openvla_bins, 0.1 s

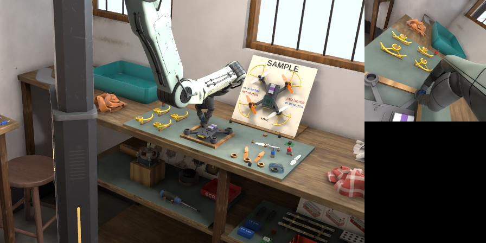R 89 -19 2028, -8 91 41, -65 -36 67, 3, tips 20 40 148, 22 68 150, 8 54 76, -14 52 67. Base. Camera 838, 6 -92 -40

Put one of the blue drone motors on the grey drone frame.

128 128 128 128 128 128 1 128 124 129 128 132 129 128 128 128 128 128 128 128 128 128
